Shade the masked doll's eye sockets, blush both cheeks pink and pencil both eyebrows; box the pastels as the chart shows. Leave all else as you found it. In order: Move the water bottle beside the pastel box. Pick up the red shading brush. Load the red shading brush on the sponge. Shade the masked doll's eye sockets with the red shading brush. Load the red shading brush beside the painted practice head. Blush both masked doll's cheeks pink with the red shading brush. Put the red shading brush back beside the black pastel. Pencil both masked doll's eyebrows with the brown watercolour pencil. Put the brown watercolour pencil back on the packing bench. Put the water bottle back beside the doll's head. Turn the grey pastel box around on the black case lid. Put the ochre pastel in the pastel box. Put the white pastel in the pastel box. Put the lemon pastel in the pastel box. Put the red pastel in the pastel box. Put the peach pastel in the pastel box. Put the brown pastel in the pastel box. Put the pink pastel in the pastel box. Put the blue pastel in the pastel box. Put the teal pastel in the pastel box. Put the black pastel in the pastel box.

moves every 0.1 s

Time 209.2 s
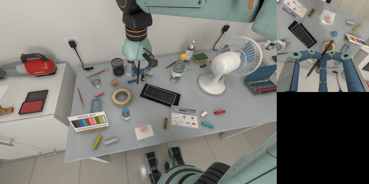C556 R499582330501600499400501500002t500488631i504505633m494505633e546505260 E490556

B501505502
hold
hold
hold
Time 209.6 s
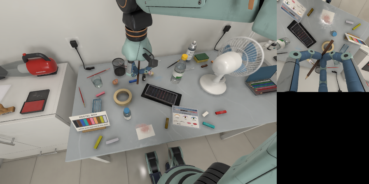C556 R499582330501600499400501500002t500488631i504505633m494505633e546505260 E490556

hold
hold
R504505507500495497500
R509510516500489493500
R512516526500483490500
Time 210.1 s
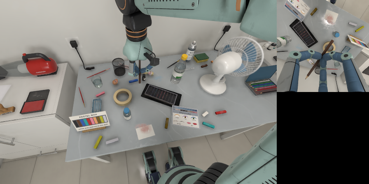C556 R501584333506600499400505492002t500488631i504505633m494505633e544506263 E490556

R516520533499478487500
R519524537498475484500
R520525539497474483500
R520525539495474483500
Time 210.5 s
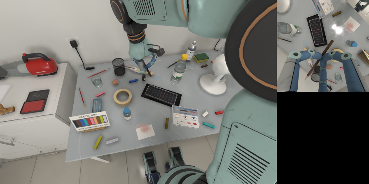C556 R509593349527596501413525458002t500488631i504505633m494505633e536512276 E490556

R521526540493473482500
R521527541491474481500
R521527541490475482500
R521527541489475482500
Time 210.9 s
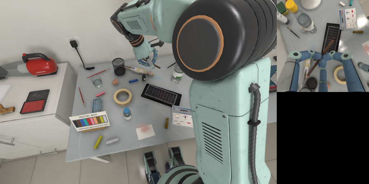C556 R519604366551586503444536426002t500488631i504505633m494505633e528524292 E490556

R521526540487476481500
R521527541486478480500
R521527541484479481500
R521526540483480481500
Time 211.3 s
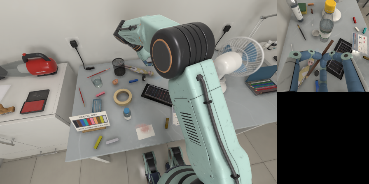C556 R529615383571571506481527406002t500488631i504505633m494505633e521542307 E490556

R522527540482481481500
R519525537483484482500
R517521531485487485500
R512516523489490488500
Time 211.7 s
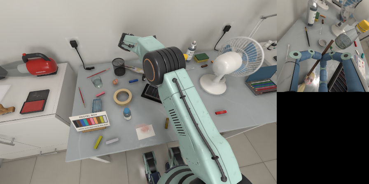C556 R538625399585553508508503400002t500488631i504505633m494505633e518565319 E490556

R508510516493493492500
R504505508496497496500
hold
hold
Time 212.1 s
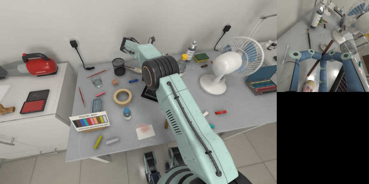C556 R540628403588547509513494401002t500488631i504505633m494505633e518573321 E490556

hold
hold
hold
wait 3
R498500495
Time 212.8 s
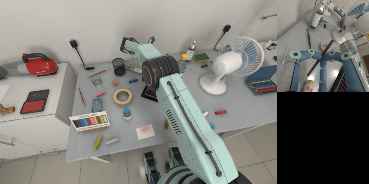C556 R540628403588547509513495401002t500488631i504505633m494505633e518573321 E490556

R495501489
R494501486
R493500486
R494500488500500500500
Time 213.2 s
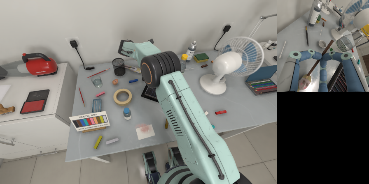C556 R537628397588547510513495401002t500488631i504505633m494505633e517567319 E490556

R495501490
R498502494
R499503498
R501504499
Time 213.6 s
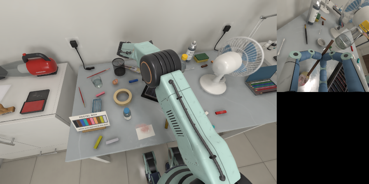C556 R536629395588547510513495401002t500488631i504505633m494505633e516565318 E490556

R502503499
R501502498
R500501498
R500500498
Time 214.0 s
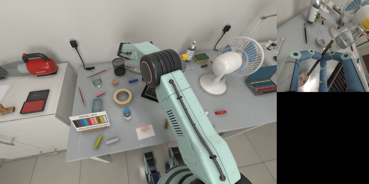C556 R537630394588547509513495401002t500488631i504505633m494505633e516564318 E490556

R500500498
R500501498
R499501498
R499500498
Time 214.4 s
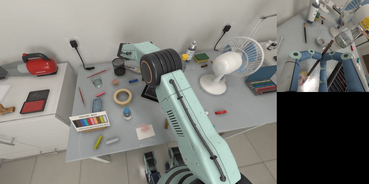C556 R536630393588547509513495401002t500488631i504505633m494505633e516564317 E490556

hold
hold
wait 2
R499500498
R499500497
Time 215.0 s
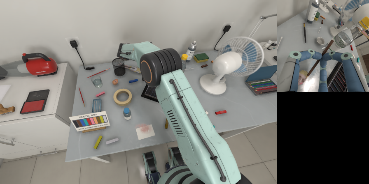C556 R536630393588547509513495401002t500488631i504505633m494505633e516563317 E490556

R499499502
R501499507
R502501506
R502502501
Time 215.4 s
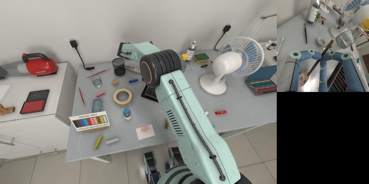C556 R536630394588547509513495401002t500488631i504505633m494505633e516565318 E490556

R501501499
R500501498
R500501498
R500500497
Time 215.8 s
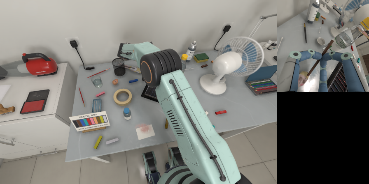C556 R537630394588547509513495401002t500488631i504505633m494505633e516564318 E490556

R500500497
R499501498
hold
hold
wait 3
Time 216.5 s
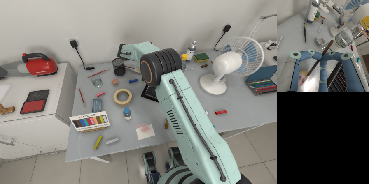C556 R536631393588547509513495401002t500488631i504505633m494505633e516564317 E490556

R499500498
R499499497
R499499502
R501499508
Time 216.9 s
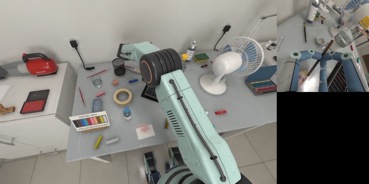C556 R536630393588547509513495401002t500488631i504505633m494505633e516563317 E490556

R502501506
R502502501
R501501499
R500500498
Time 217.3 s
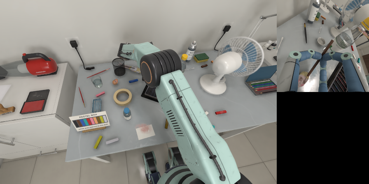C556 R537631394588547509513495401002t500488631i504505633m494505633e516565318 E490556

R500501498
R500501498
R500501498
R499500497
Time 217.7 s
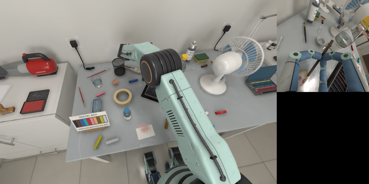C556 R537631393588547509513495401002t500488631i504505633m494505633e516564317 E490556

hold
R500500500
hold
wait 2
R499500498
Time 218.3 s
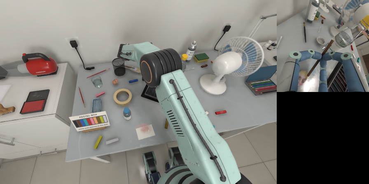C556 R536631393588547509513495401002t500488631i504505633m494505633e516564317 E490556

R498499498
R499499503
R501499508
R502500506
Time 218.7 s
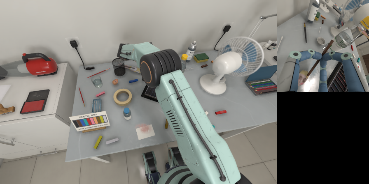C556 R536630394588547509513495401002t500488631i504505633m494505633e516565318 E490556

R502502501
hold
R501501498
R500500498
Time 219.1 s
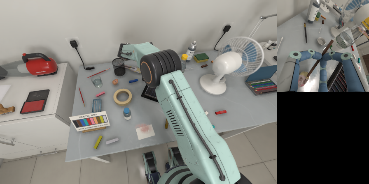C556 R537631394588547509513495401002t500488631i504505633m494505633e516565318 E490556

R500500498
R500501498
R499501498
hold
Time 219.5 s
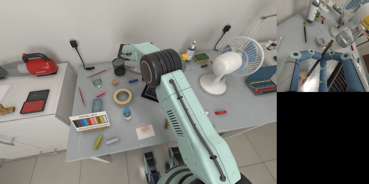C556 R537631393588547509513495401002t500488631i504505633m494505633e516564317 E490556

R500500499
hold
hold
hold
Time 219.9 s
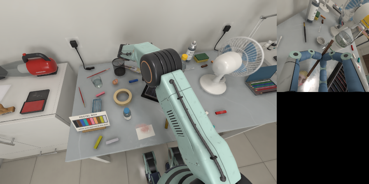C556 R537631393588547509513495401002t500488631i504505633m494505633e516564317 E490556

R499501499
R499501497
R499499497
R499497499
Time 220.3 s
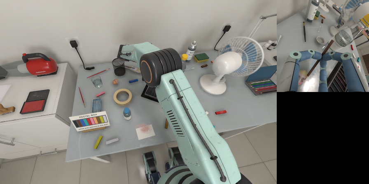C556 R536631392588547509513495401002t500488631i504505633m494505633e516563317 E490556

R500497504
R501498508
R502500506
R502502502
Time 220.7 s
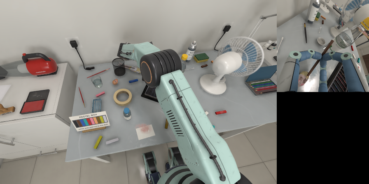C556 R537630394588547509513495401002t500488631i504505633m494505633e516565318 E490556

R501502499
R500501498
R500500497
R500500497
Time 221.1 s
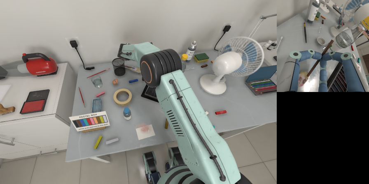C556 R537631393588547509513495401002t500488631i504505633m494505633e516564317 E490556

R500501498
R499501498
hold
hold
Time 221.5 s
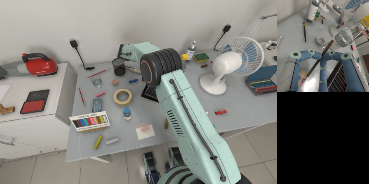C556 R537631393588547509513495401002t500488631i504505633m494505633e516563317 E490556

hold
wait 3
R499501499
R498500498
R499498500
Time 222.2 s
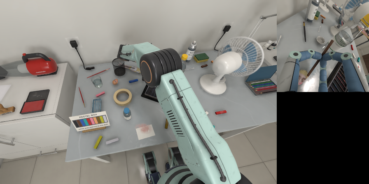C556 R536631392588547509513495401002t500488631i504505633m494505633e516563317 E490556

R502496507
R505495514
R507495519
R507495520
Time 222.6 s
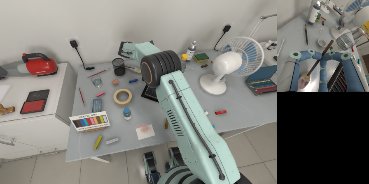C556 R538629397588547509513495401002t500488631i504505633m494505633e517567319 E490556

R506495518
R504496513
R503498507
hold
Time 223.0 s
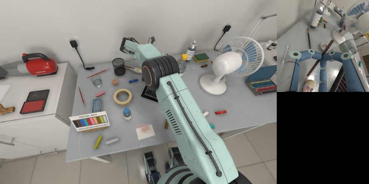C556 R540628403588547509513495401002t500488631i504505633m494505633e518573321 E490556

R500500500
hold
hold
hold
R500493500
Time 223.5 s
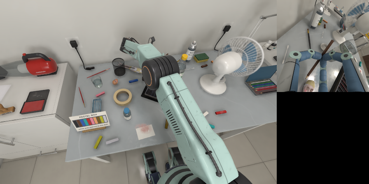C556 R540627403588547509513495401002t500488631i504505633m494505633e518573321 E490556

R501488500
R505496500499500504500
R509509501499500508500
R508513501499500508500
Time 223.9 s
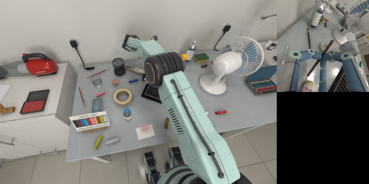C556 R542628403584553509514495401002t500488631i504505633m494505633e520569321 E490556

R505511501500500505500
R502506500500500503500
R501502500
hold
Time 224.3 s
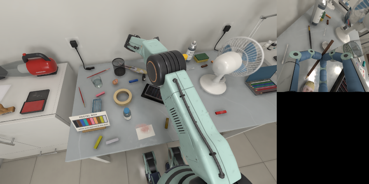C556 R543630403582556509514495401002t500488631i504505633m494505633e521568321 E490556

hold
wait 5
R497501495
R493501490
R491501488
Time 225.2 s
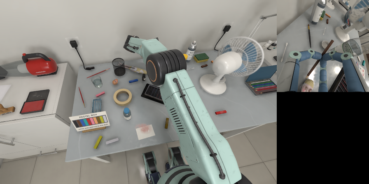C556 R542630401582556509514495401002t500488631i504505633m494505633e521566320 E490556

R492501489
R493502490
R494502491
R496502494
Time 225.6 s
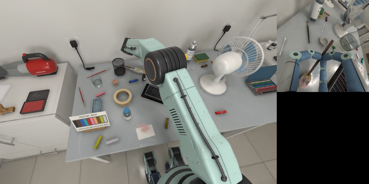C556 R538631397582556509514495401002t500488631i504505633m494505633e519562318 E490556

R499502498
R501503500
R502504500
R502503501
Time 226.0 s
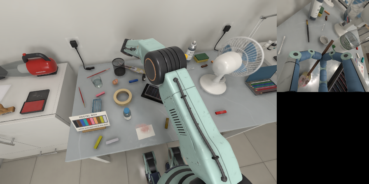C556 R538632396582556509514495401002t500488631i504505633m494505633e519562318 E490556

hold
R501501502
R501500502
R501501503
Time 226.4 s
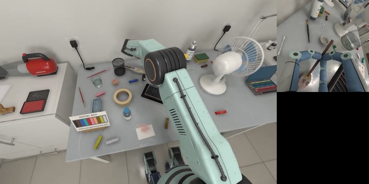C556 R539633397582556509514495401002t500488631i504505633m494505633e519563318 E490556

hold
R500501501
hold
hold
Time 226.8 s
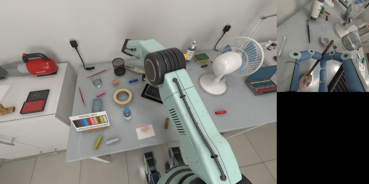C556 R539633397582556509514495401002t500488631i504505633m494505633e519564319 E490556

hold
hold
R500500502
R500501503
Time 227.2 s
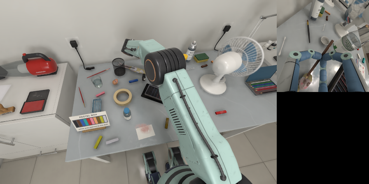C556 R539633398582556509514495401002t500488631i504505633m494505633e519564319 E490556

R500500502
R499498500500499499500
R498496496
R498497492500500500500
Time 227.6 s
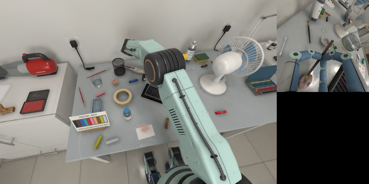C556 R539632398583555510515495401002t500488631i504505633m494505633e519564319 E490556

hold
R501501499
R501502501
R501501502
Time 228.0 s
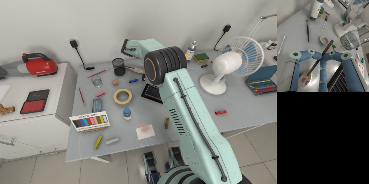C556 R539632396582556509514495401002t500488631i504505633m494505633e519562318 E490556

R501501502
R501501502
R501501502
R501501502
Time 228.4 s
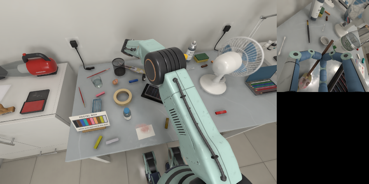C556 R539633397582556509514495401002t500488631i504505633m494505633e519563319 E490556

hold
R500500501
hold
hold
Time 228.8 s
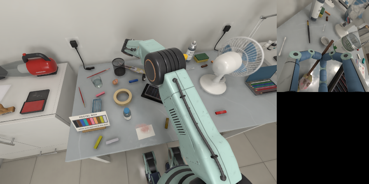C556 R539633398582556509514495401002t500488631i504505633m494505633e519564319 E490556

hold
R500501501
R500501502
R500500502
R500498503
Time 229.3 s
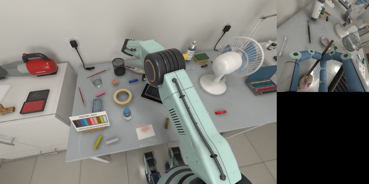C556 R539633398582556509514495401002t500488631i504505633m494505633e519565319 E490556

R504495507
R509494511
R510494511
R508495509
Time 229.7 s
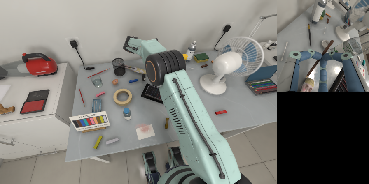C556 R542631402582556509514495401002t500488631i504505633m494505633e521567320 E490556

R505497505
hold
hold
hold
hold
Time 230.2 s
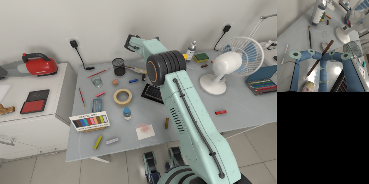C556 R543630403582556509514495401002t500488631i504505633m494505633e521568321 E490556

R499490499
R496479495502502502500
R488474481509507508500
R479474467515512514500
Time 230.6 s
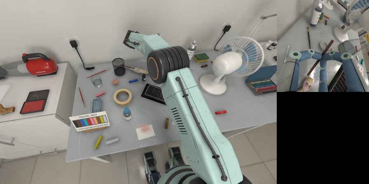C556 R541623400580559509510501401002t500488631i504505633m494505633e522559317 E490556

R474474458518515518500
R472474456519518519500
R472474455517520520500
R470474454516521520500
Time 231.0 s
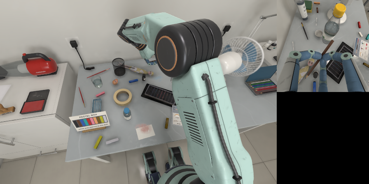C556 R530614384566574510487525404002t500488631i504505633m494505633e525535302 E490556

R470474454515523520500
R470474455513524520500
R471474456511524520500
R471474455510525520500
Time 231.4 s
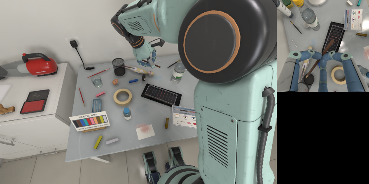C556 R515602362543590510443535425002t500488631i504505633m494505633e531519285 E490556

R471475455508525520500
R471475454506526520500
R472475456504526520500
R472476457503526519500
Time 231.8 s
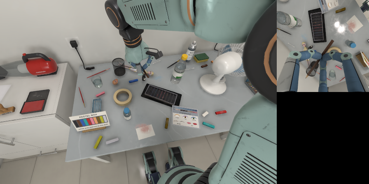C556 R502591343518598509413520456002t500488631i504505633m494505633e539509268 E490556

R473477459501525518500
R477480464500522516500
R482485474499516512500
R488490482498511508500
